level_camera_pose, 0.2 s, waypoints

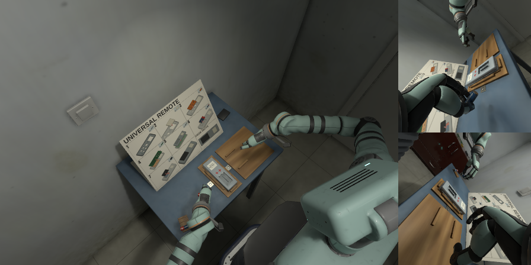R 184 1039 532, -22 95 21, -91 -12 -40, 31, tips 13 10 91, 13 69 92, 5 37 62. L -11 1047 316, -12 95 28, -22 25 -94, 9, tips 13 -29 104, 17 -52 105, 3 -51 105. Base. Camera 1126, -3 86 50, 100 3 0
R546760383478595521409488460031t500500500i500500500m500500500 L497762329488595528478525406009t500500500i500500500m500500500 B500500500

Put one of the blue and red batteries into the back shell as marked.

Rm500500499 L506762337484596524456515412000t501490497i500506498m500503499
